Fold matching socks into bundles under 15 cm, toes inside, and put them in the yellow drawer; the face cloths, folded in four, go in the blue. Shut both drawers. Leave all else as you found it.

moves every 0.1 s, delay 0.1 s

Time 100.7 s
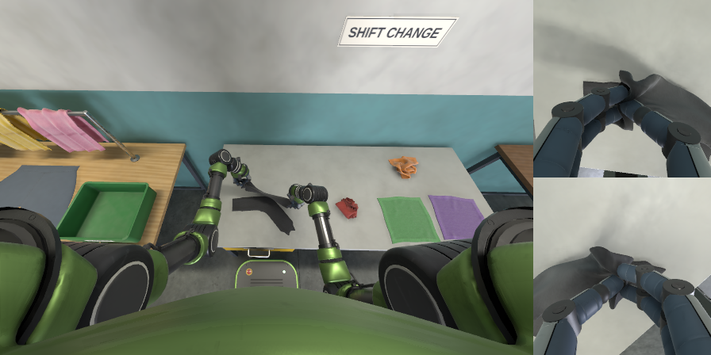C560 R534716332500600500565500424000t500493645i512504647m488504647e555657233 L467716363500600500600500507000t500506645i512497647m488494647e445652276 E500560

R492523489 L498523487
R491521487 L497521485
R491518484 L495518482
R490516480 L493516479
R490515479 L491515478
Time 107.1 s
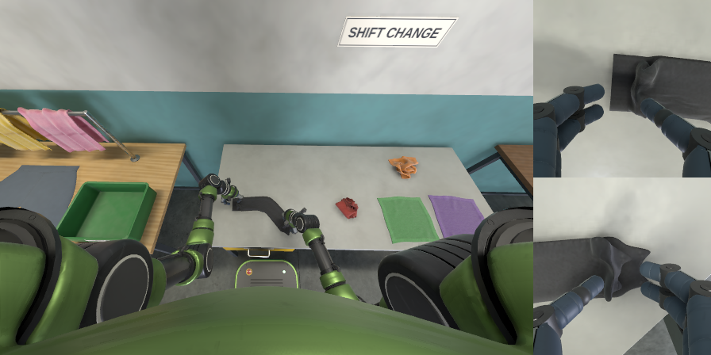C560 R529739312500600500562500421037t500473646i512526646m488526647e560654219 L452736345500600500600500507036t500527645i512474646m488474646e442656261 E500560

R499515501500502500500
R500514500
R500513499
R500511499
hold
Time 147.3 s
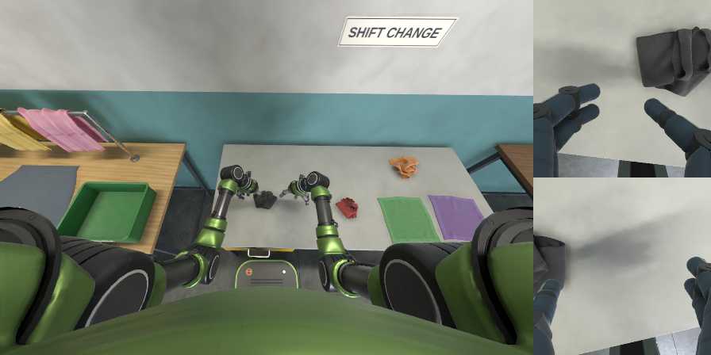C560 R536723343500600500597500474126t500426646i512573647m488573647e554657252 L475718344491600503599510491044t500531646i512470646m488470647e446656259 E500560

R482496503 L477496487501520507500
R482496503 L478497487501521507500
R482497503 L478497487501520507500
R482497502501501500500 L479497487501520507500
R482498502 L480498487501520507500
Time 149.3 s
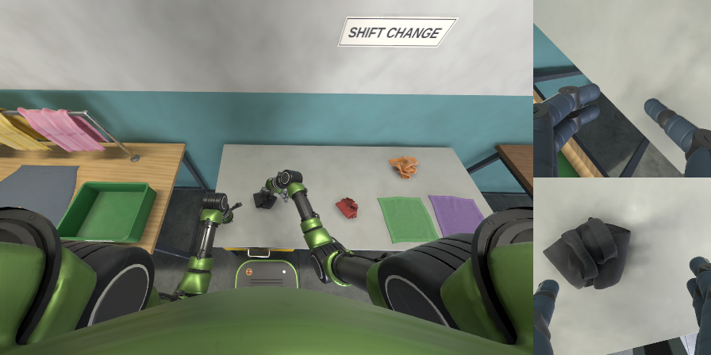C560 R508724347500600500596500472126t500425645i512574647m488574647e549656260 L447717325483585550538552424045t500531646i512470646m488470647e442656227 E500560

R482506500 L488503485510519505500
R482506500 L489503484509519505500
R482506500 L489503485509518506500
R483507500500501500500 L490504485509517505500
R484507499 L491504486509516505500
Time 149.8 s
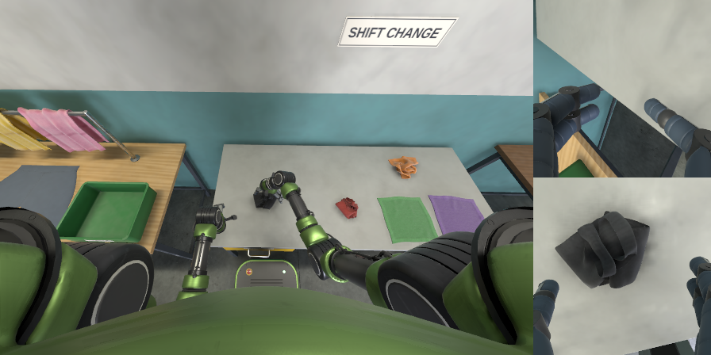C560 R501726348500600500596500472126t500425645i512574647m488574647e547655263 L443718320492577563516563424045t500531646i512470646m488470647e443653214 E500560

R487506499 L493504487508514504500
R489505499 L495503490506512504500
L497502493504508503500
hold
hold
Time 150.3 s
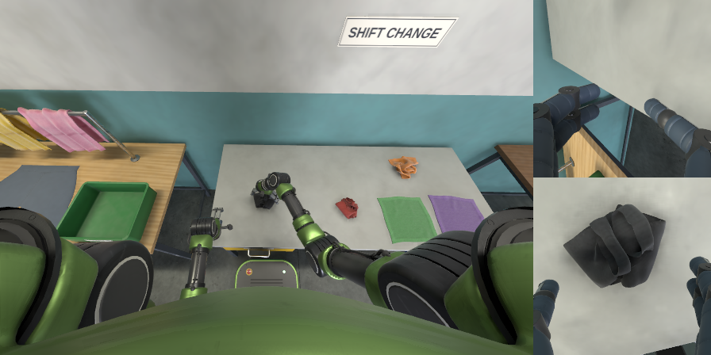C560 R497729348501600500596499471126t500425645i512574647m488574647e545655265 L441720317500571570500570429045t500531646i512470646m488470647e446649206 E500560

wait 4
R500500499
hold
L501500500
hold
R500499499
L501499499
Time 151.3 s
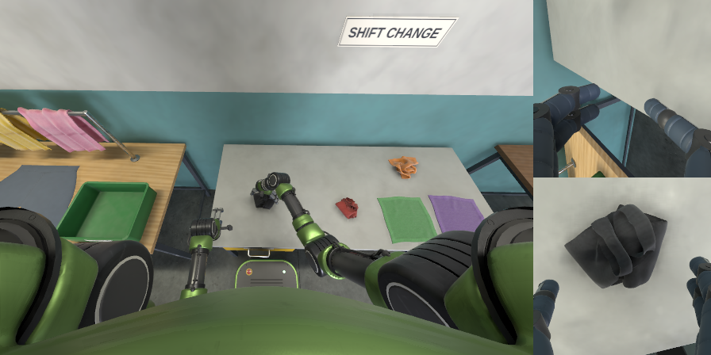C560 R496729348500600500596500471126t500425645i512574647m488574647e545655265 L441720317500571571499571429045t500531646i512470646m488470647e446649206 E500560

hold
hold
R501503501500499500500
R501508502
R501514504500498501500
R501518505500497500500
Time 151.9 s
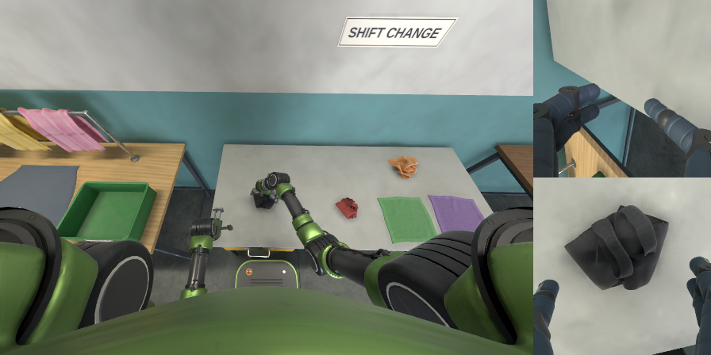C560 R496730348500600500596500472126t500425645i512574647m488574647e545654265 L441720317500571571499571429045t500531646i512470646m488470647e446649206 E500560

R500521505500496500500
R500521504500496500500
R500522501
R501522500
R500521499
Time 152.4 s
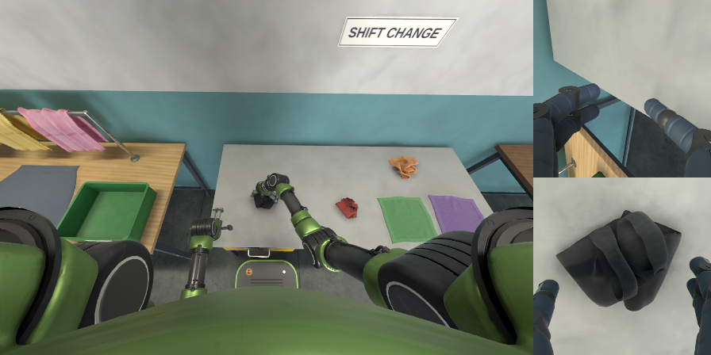C560 R496738350500600499597500476126t500425645i512574647m488574647e543653270 L441720317500571571499571429045t500531646i512470646m488470647e446649206 E500560

R501521499
R500518499
R500514499
R501509499
hold
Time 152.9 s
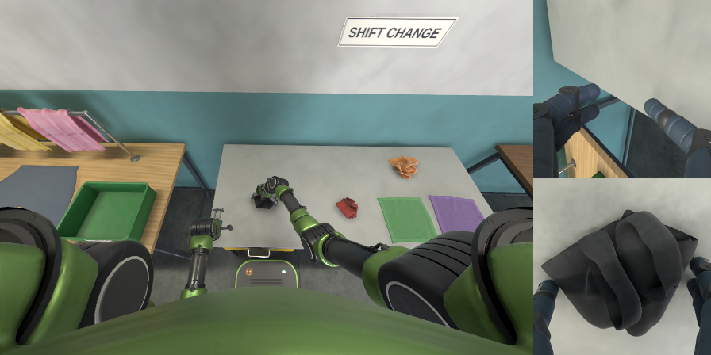C560 R496746350500600499597500476126t500425645i512574647m488574647e542651274 L441720317500571571499571429045t500531646i512470646m488470647e446649206 E500560

hold
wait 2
Rt500509500i500491500m500491500
Rt500512500i500488500m500488500
Rt500512500m500489500
Rt500511499i500490499m500490499
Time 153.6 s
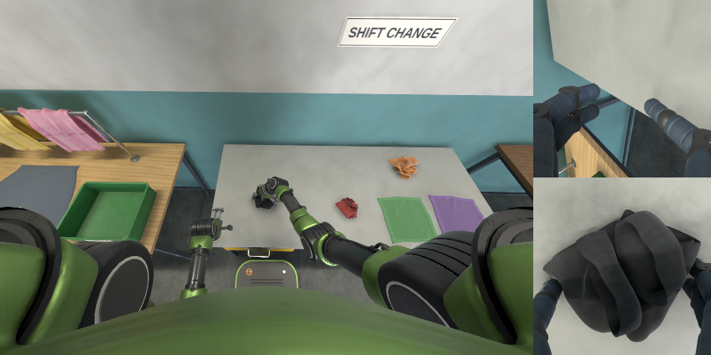C560 R497746350500600500597500476117t500432646i512567647m488567647e542651274 L441720317500571571499571429045t500531646i512470646m488470647e446649206 E500560

Rt500512500i500489500m500490500
Rt500512500i500489500m500489500
Rt500513500i500488500m500489500
Rt500512500i500489500m500489500
Rt500512500i500489500m500489500
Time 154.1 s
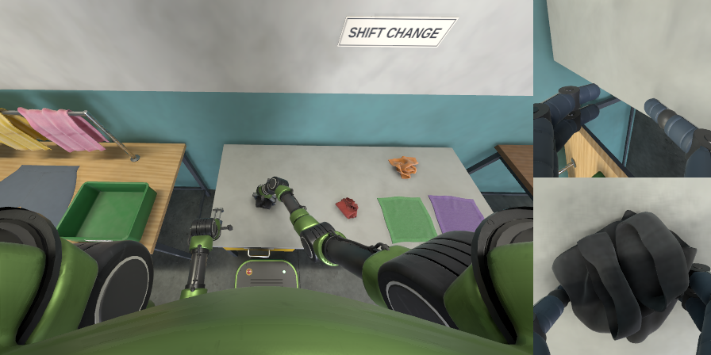C560 R497746350500600500597500476085t500449645i512552647m488551647e542651274 L441720317500571571499571429045t500531646i512470646m488470647e446649206 E500560

Rt500512500i500488500m500489500
Rt500512500i500488500m500488500
Rt500505500i500488500m500488500
Rt500505500i500495500m500495500
Ri500495500m500495500
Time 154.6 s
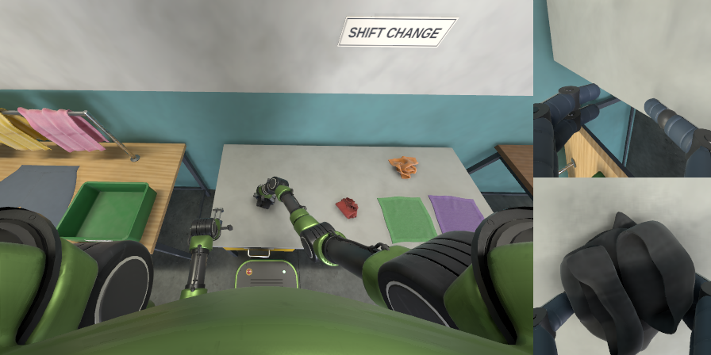C560 R497746350500600500597500476053t500465646i512536647m488536647e542651274 L441720317500571571499571429045t500531646i512470646m488470647e446649206 E500560

Rt500513497i500491498m500491498
Rt500524493i500482496m500482496
Rt500526492i500480495m500481495
Rt500515496i500487497m500488497
Rt500504501i500494500m500495500
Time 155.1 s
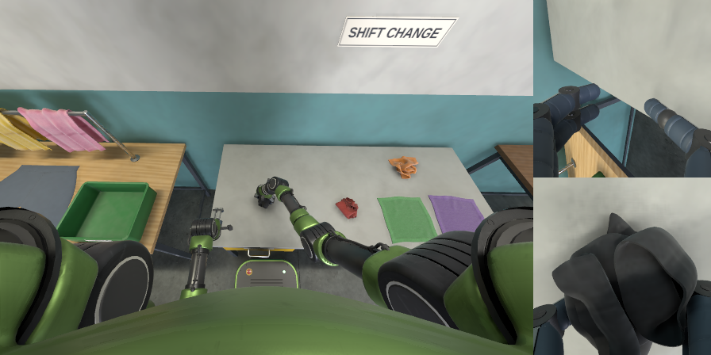C560 R497746350500600500597500476019t500484641i512521644m488520644e542651274 L441720317500571571499571429045t500531646i512470646m488470647e446649206 E500560

Rt500499502i500498501m500497501
Rt500498502i500499501m500499501
hold
Rt500499501i500499500m500499500
Rt500499501i500500501m500500501
Rt500499501
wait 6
Rt500500501
hold
hold
Rt500501500
R500500499
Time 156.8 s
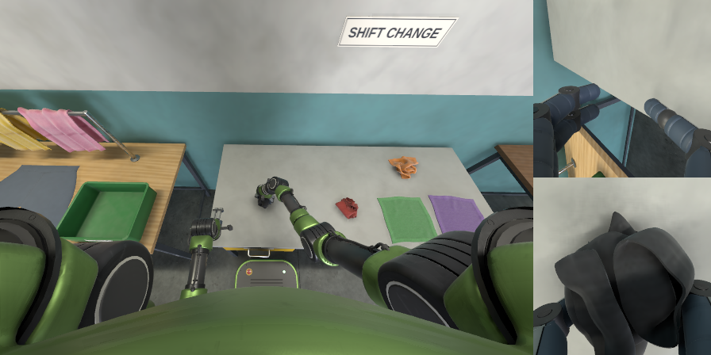C560 R496746350500600500597500476023t500480646i512521647m488520647e542651274 L441720317500571571499571429045t500531646i512470646m488470647e446649206 E500560

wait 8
R500494499
R500487499
R500478498
R501472497
R501469495
R501467495
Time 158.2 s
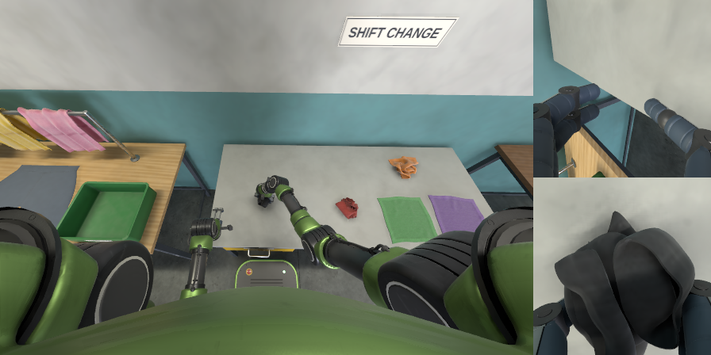C560 R496742350500600500597500476023t500480646i512521647m488520647e543652271 L441720317500571571499571429045t500531646i512470646m488470647e446649206 E500560

R501467493
R501467492
R501468489
R501468488
R501470486500500500500
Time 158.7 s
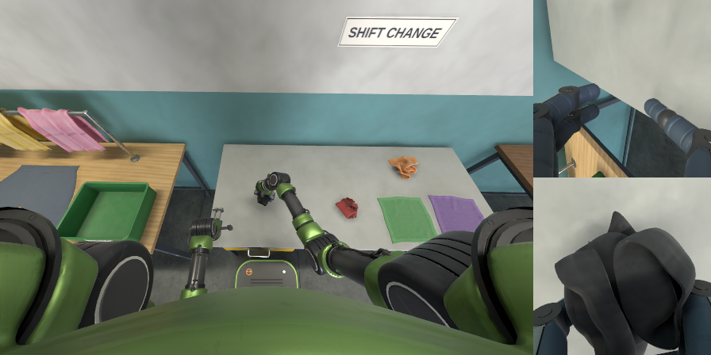C560 R497729348500600500597500476023t500480646i512521647m488520647e545654265 L441720317500571571499571429045t500531646i512470646m488470647e446649206 E500560

R501472486
R500477486
R500481488
R500487491
hold
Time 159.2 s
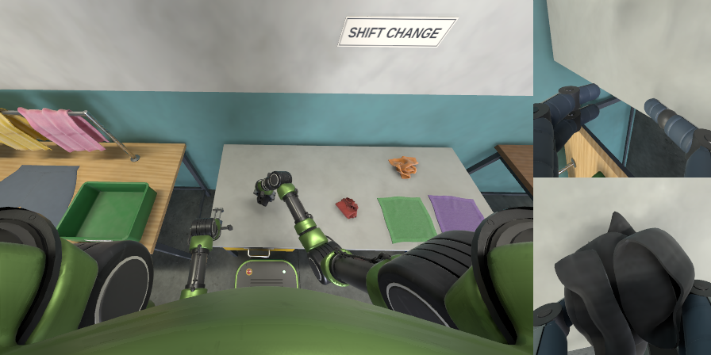C560 R497719343500600500597500476023t500480646i512521647m488520647e547656259 L441720317500571571499571429045t500531646i512470646m488470647e446649206 E500560

hold
hold
hold
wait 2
B498499500
B497497500
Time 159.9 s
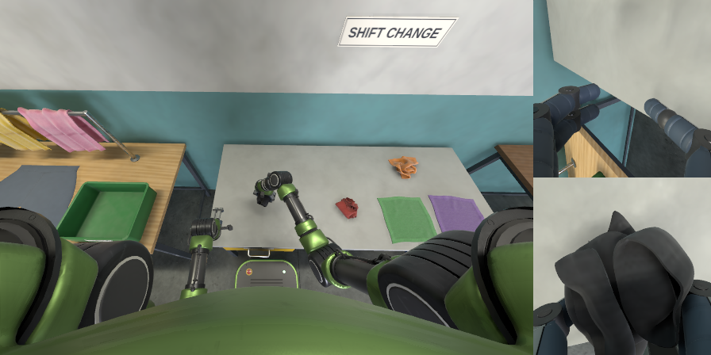C560 R497717342500600500597500476023t500480646i512521647m488520647e548656258 L441720317500571571499571429045t500531646i512470646m488470647e446649206 E500560

B495496500
B495495500
B493495500
B493494499
B492494499
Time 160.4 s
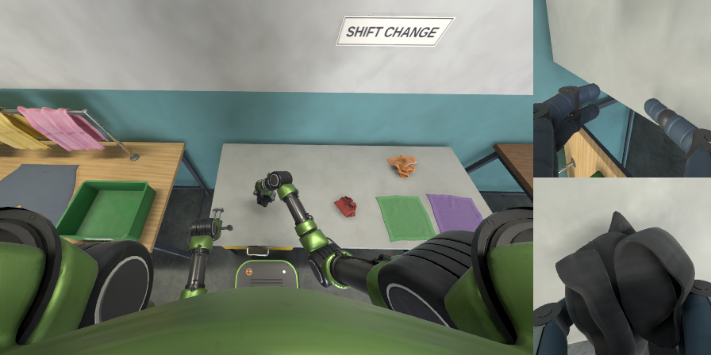C560 R497717341500600500597500476023t500480646i512521647m488520647e549656257 L441720316500571571499571429045t500531646i512470646m488470647e447649205 E500560

B492493499
B492493500
B492493500
B492494500
B492494499
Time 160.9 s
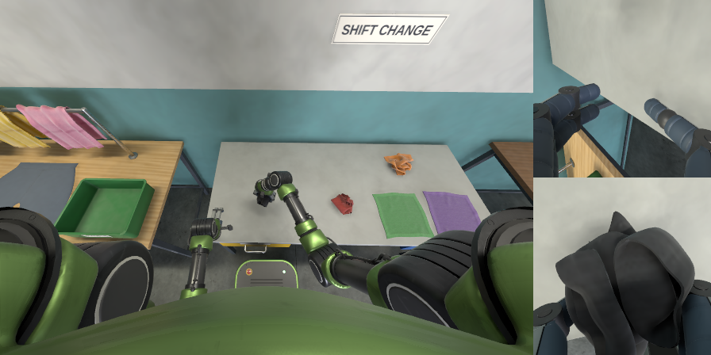C560 R496715337500600500597500477023t500480646i512521647m488520647e548654253 L440718312499571571500571429045t500531646i512470646m488470647e446647200 E500560

B492494499
B493494500
B494495500
B496496500
B497498500
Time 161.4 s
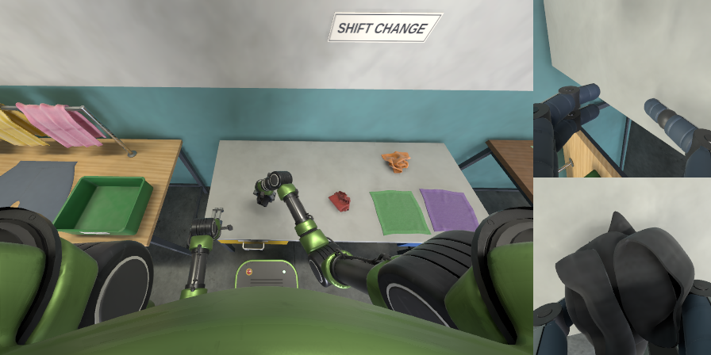C560 R496716342500600500597500477023t500480646i512521647m488520647e548654260 L440718317499571571500571429045t500531646i512470646m488470647e447648206 E500560

B498499500
hold
B499499500
B498498500
B497497500
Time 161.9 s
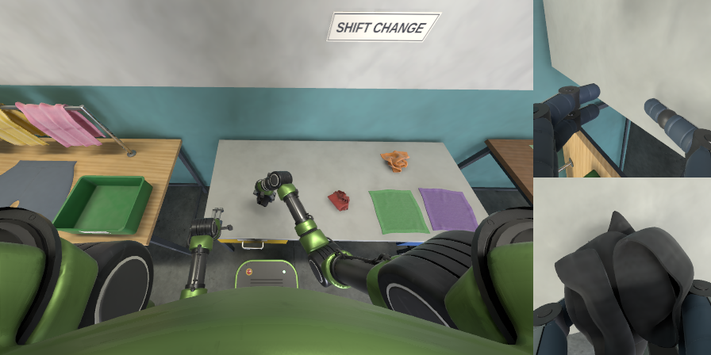C560 R495716343500600500597500477023t500480646i512521647m488520647e548654260 L440718317499571570500570429045t500531646i512470646m488470647e447648206 E500560

B496496500
B495496500
B493495499
B492494499
B492493500
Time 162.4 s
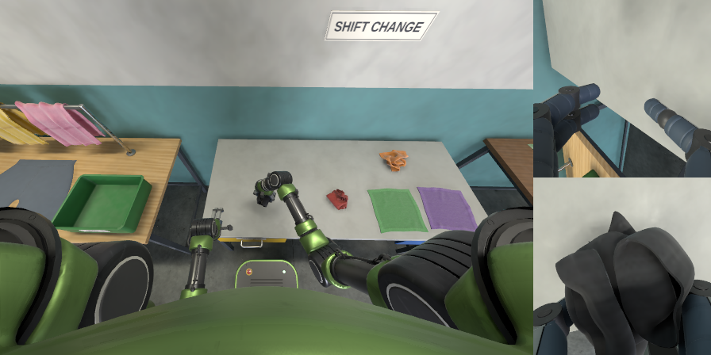C560 R497715343500600500597500477023t500480646i512521647m488520647e548653260 L441717318499571571500571429045t500531646i512470646m488470647e447647207 E500560

B492493500
B492493500
B492493499
B492494499
B492494499
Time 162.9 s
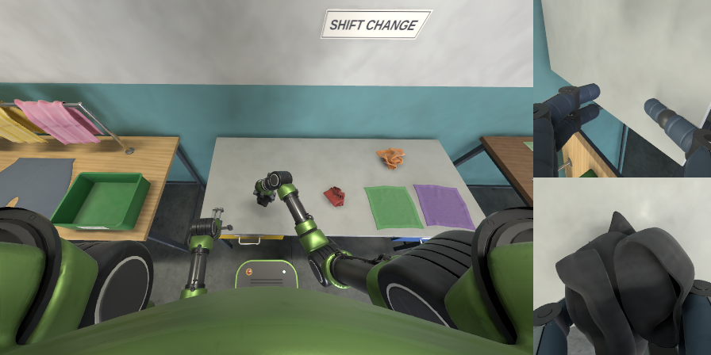C560 R498717344500600500597500477023t500480646i512521647m488520647e550655261 L442719318499571571500571429045t500531646i512470646m488470647e448648207 E500560

B493494500
B494495500
B495496500
B496497500
B497498500
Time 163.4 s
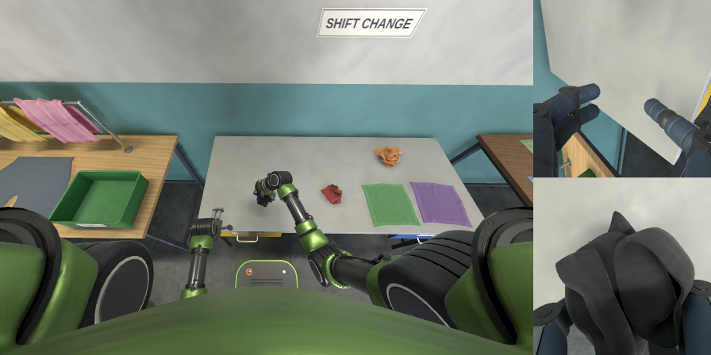C560 R494714346500600500597500477023t500480646i512521647m488520647e546652263 L439716320499571571500571429045t500531646i512470646m488470647e445646209 E500560

hold
B499499500
R500500499
B498498500
B496497500
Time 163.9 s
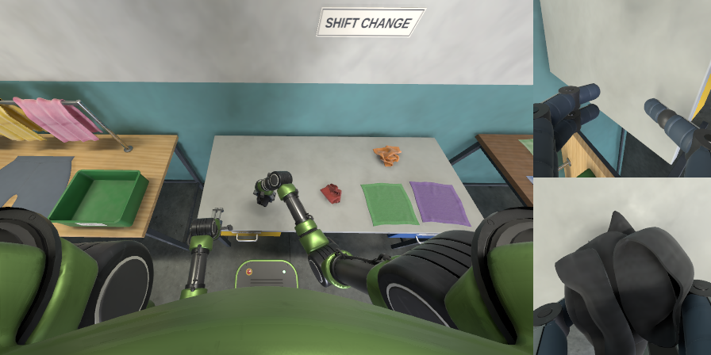C560 R494714346500600500597500477023t500480646i512521647m488520647e546652263 L438716321499571571500571429045t500531646i512470646m488470647e445646210 E500560

B494495500
B494495499
B493494499
B492494499
B492493500
